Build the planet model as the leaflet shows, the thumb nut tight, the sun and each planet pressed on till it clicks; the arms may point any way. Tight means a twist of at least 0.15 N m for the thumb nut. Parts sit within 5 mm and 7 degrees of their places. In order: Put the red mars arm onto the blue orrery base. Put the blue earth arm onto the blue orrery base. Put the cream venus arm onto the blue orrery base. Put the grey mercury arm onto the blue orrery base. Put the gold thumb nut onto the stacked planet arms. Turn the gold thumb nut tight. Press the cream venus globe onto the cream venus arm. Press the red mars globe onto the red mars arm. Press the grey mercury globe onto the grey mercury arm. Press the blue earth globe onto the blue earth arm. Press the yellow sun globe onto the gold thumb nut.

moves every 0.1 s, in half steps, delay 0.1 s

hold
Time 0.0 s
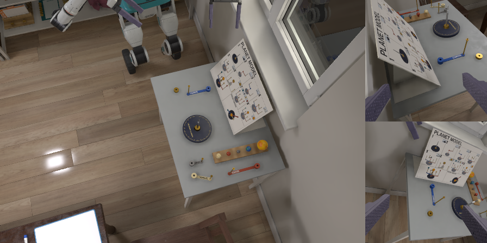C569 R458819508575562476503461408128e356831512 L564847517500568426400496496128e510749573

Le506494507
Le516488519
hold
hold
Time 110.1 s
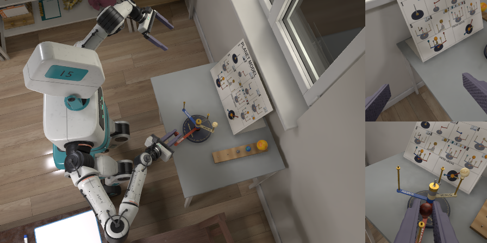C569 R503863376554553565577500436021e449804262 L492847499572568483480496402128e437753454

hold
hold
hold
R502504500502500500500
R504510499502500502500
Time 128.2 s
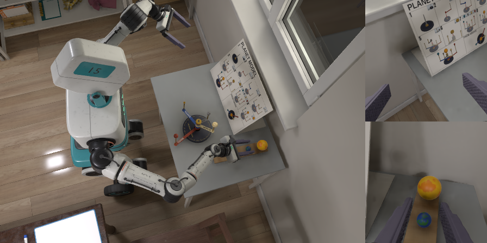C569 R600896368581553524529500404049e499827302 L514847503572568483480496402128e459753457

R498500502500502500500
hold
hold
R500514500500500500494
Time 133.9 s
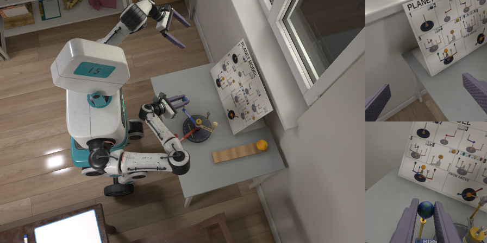C569 R514866422568553550559500419027e505808327 L514847503572568483480496402128e459753457

R500510500
R500510500
R502514500
R502514500
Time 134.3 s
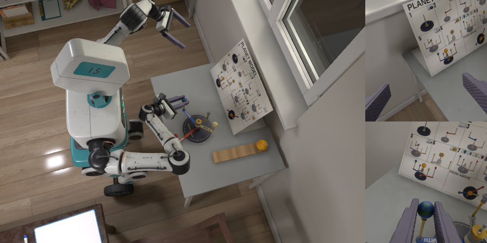C569 R514869423568553550559500419027e505810327 L514847503572568483480496402128e459753457

R500514498
R502518498
R502522498
R502526500
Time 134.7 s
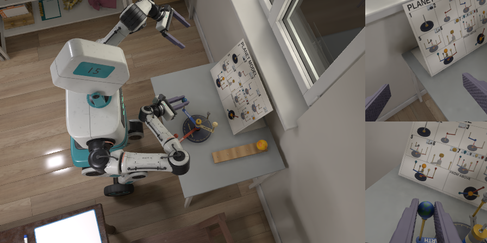C569 R514869423569551551559500419027e505811327 L514847503572567483480496402128e459753457

R502502500500500500500
R502502500496500503500
hold
R502502500498500500500
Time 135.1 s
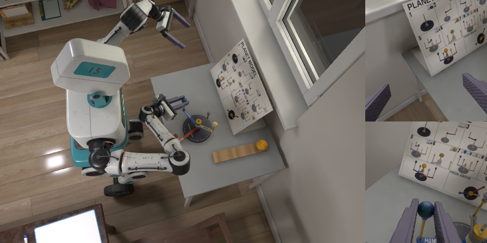C569 R514869422569552551559500419027e505811327 L514847503572568483480496402128e459753457

hold
hold
R502498500498500502500
R502496500
hold
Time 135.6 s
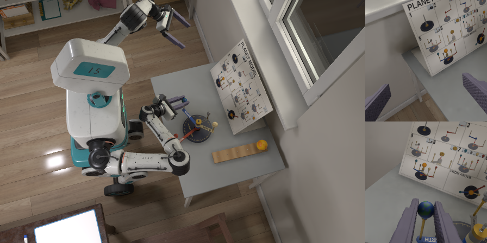C569 R514869422568553551559501420027e505811327 L514847503572568483480496402128e459753457

R502494500
hold
hold
R500500500500500500500
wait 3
R500500500500500500500
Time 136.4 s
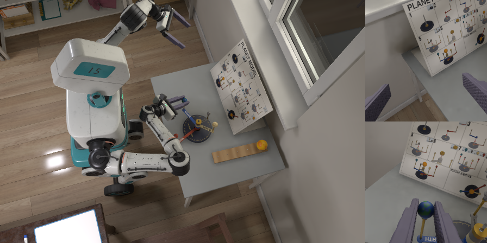C569 R514869422567554551559501420027e505811326 L514847503572568483480496402128e459753457

hold
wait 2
R500500500500500500515
hold
hold
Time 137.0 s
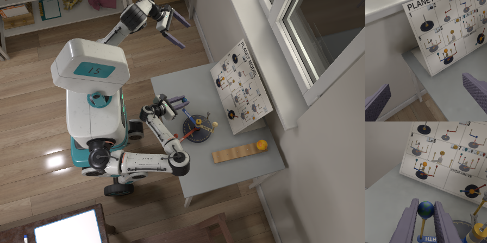C569 R514869422567554551559502420027e505811326 L514847503572568483480496402128e459753457

hold
hold
hold
R500476500497502496500
R504452497497504496534
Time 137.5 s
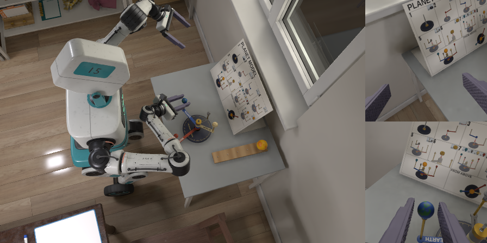C569 R514869422567554551559502420042e505811326 L514847503572568483480496402128e459753457

R518438490500506498500
R541438479502508498500
R567458468502510498500
R590482459500510498500
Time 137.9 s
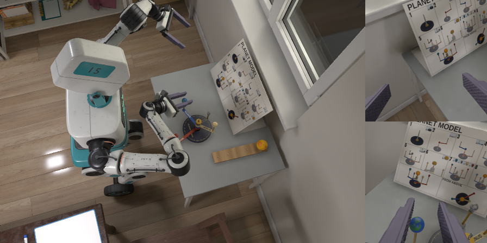C569 R518857420571552548556500417050e504803323 L514847503572568483480496402128e459753457

R597498456500508500500
R597502454502508500500
R597504454502508498500
R597504456500508498500
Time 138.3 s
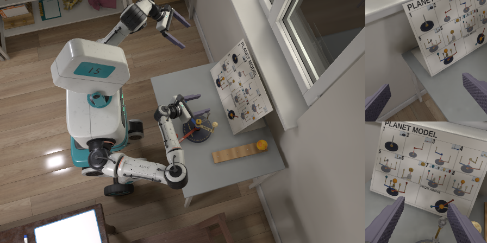C569 R539855411574552543550500413076e502802310 L514847503572568483480496402128e459753457

R599504455500508498500
R597504454502508498500
R597504454502510498500
R597504454500510498500
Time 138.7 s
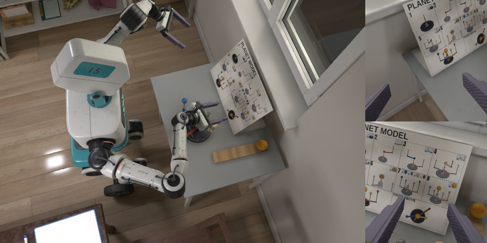C569 R560856401577551539545500411076e500804302 L514847503572568483480496402128e459753457

R595504456500508498500
R597504454502508500500e500500500
R597502454502508500500
R597500456500508498500
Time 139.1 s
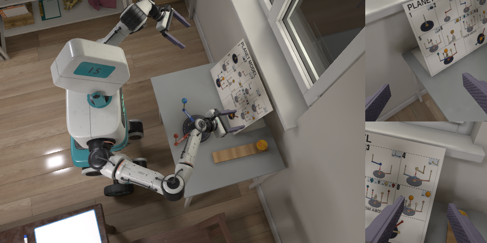C569 R581857391580550533539500408076e499805301 L514847503572568483480496402128e459753457

R595504456500510498500
R595508456502510498500
R591520457502510498500
R583538458500510498500
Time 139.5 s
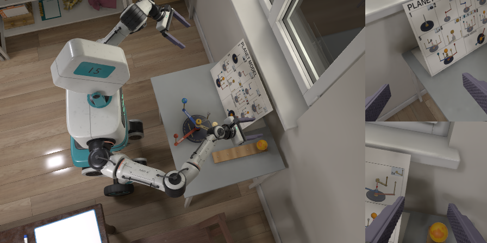C569 R603858381583549528532500405076e501806305 L514847503572568483480496402128e459753457

R565562470500510498500
R545584481502512498500
R522596489502510498500
R507596496502508498500
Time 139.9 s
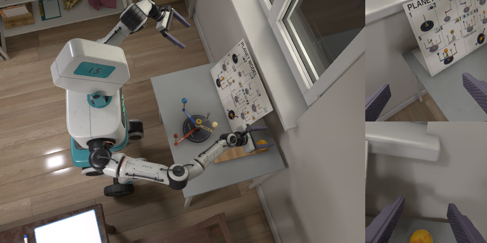C569 R618870373585548522525500403076e504816314 L514847503572568483480496402128e459753457

R500578500500508498500
R498554500500506498500
R498526502
hold
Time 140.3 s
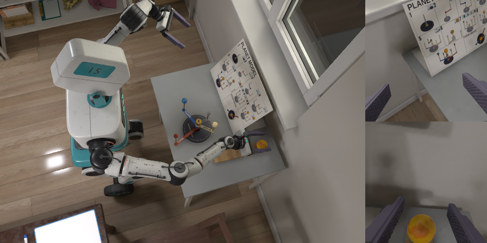C569 R618887373587547517520500402076e503828320 L514847503572568483480496402128e459753457

hold
R498502500
hold
R500502500500500500494
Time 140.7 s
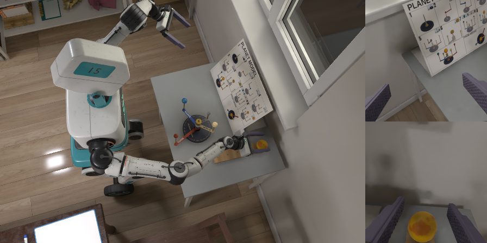C569 R618888373587547517520500402076e503829320 L514847503572568483480496402128e459753457

R500514500
R500528500
R498534500
R498534500
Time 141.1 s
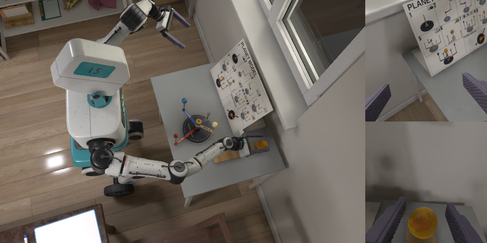C569 R618892373587547517520500402070e503831321 L514847503572568483480496402128e459753457

R498530500
R498526500
R500520500
R500518500
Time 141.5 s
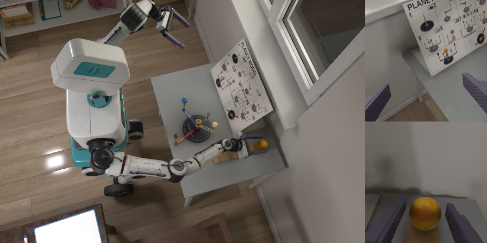C569 R618898373587547517520500402070e502836324 L514847503572568483480496402128e459753457

hold
R500502500
hold
R500500500500500500460
R500500500500500500460
R500500500500500500460
hold
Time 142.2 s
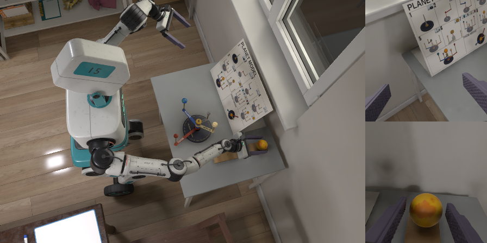C569 R618900373587547517520500402070e501837325 L514847503572568483480496402128e459753457

hold
R500500500500500500490
R500500500500500500490
R500500500500500500490
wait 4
R498482500
R494462499
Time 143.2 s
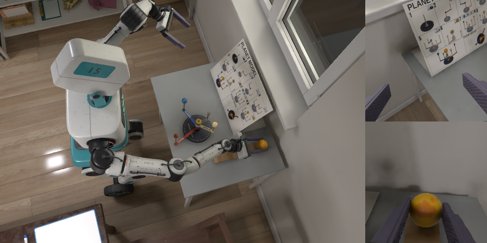C569 R618900373587547517520500402054e501837325 L514847503572568483480496402128e459753457

R473450495
R448446494500498500500
R431438494e493450416
R423434493500498500500
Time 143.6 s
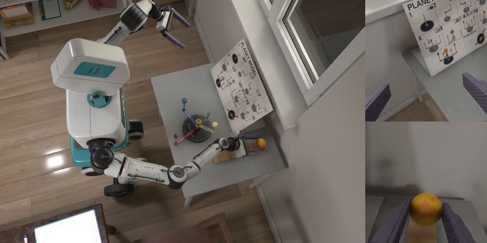C569 R612891372587547518520500402054e502831314 L514847503572568483480496402128e459753457

R421436494500498502500
R422434496500498502500
R423432504500498500500
R425432511500498500500
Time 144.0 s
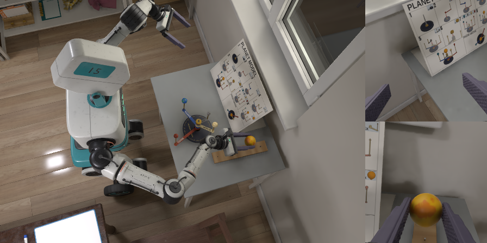C569 R595876371586547519521500402054e498820298 L514847503572568483480496402128e459753457

R429432521500498500500
R431432531500498500500
R433432542500498500500
R436434548500498500500
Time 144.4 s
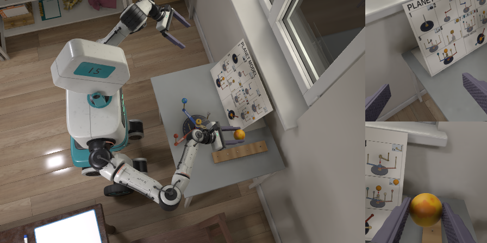C569 R579862375586546520523500403054e496813292 L514847503572568483480496402128e459753457

R435438552500496500500
R431446551
R423468551500498502500e514472536
R416494548500498500500
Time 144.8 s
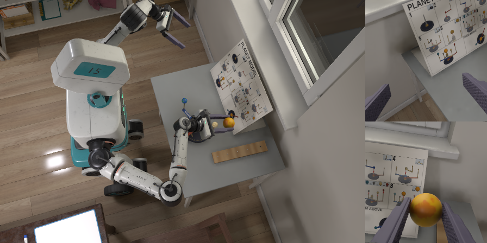C569 R564848386586546522525500403054e498807297 L514847503572568483480496402128e459753457

R414524540498498500500
R419546531500498500500
R426558526500498500500
R433560522500498500500
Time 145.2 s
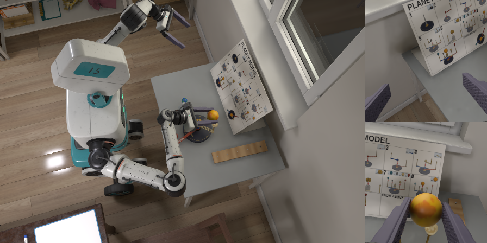C569 R546852394585547524527500404054e501807306 L514847503572568483480496402128e459753457

R448548517
R464532512
R481516506
R494506501
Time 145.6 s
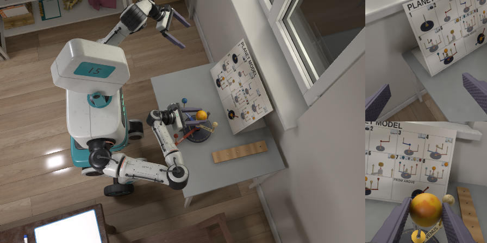C569 R534862398585546524527500404054e504814314 L514847503572568483480496402128e459753457

R500502500500498502500
hold
R500498500500500500500
hold
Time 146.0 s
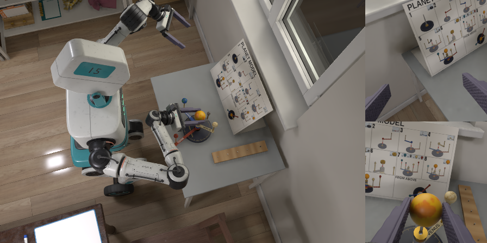C569 R533863398585547525528500404054e504815313 L514847503572568483480496402128e459753457

hold
hold
R500504500
R500510500
R500512500
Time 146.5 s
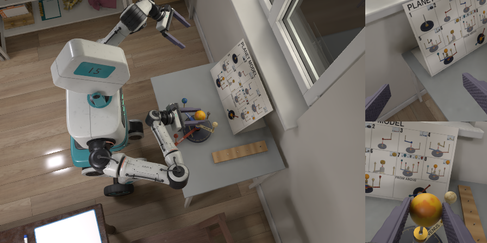C569 R533863398585547525528500404054e504815314 L514847503572568483480496402128e459753457

R500512500
R500512500
R500512500
R500510500
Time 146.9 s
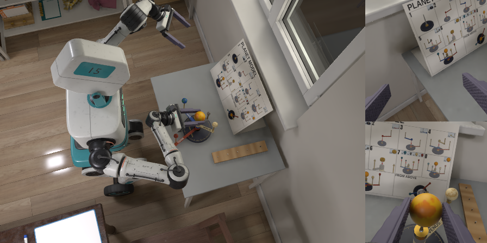C569 R533866398585547525528500404054e504816314 L514847503572568483480496402128e459753457

R500510500
R500512500
R502512500
R502512500
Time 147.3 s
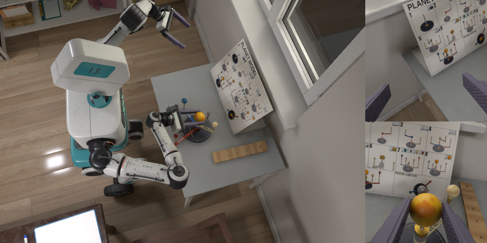C569 R533868398585547525528500404054e504818314 L514847503572568483480496402128e459753457

R500514500
R502518500
R502524500
R500528498
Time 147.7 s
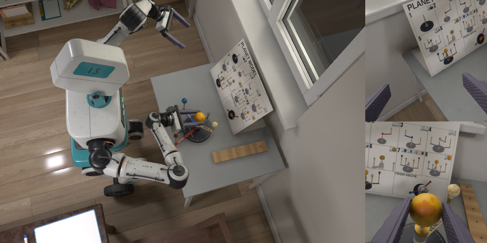C569 R533869398586545525528500404054e504819315 L514847503572567483480496402128e459753457

R500534498
R502502500499500504500
hold
hold
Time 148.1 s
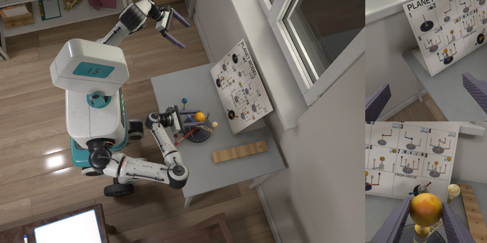C569 R533869398586545525528500404054e504819315 L514847503572567483480496402128e459753457

hold
hold
hold
R502498500498500502500
R502496500
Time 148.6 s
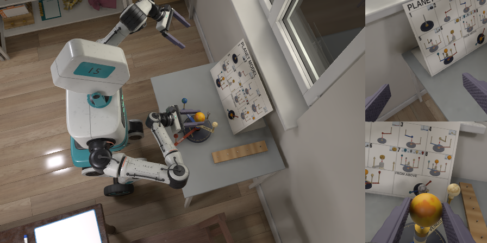C569 R533869398585546525528500404054e504819315 L514847503572568483480496402128e459753457

hold
R502494500
hold
hold
R500500500500500500500
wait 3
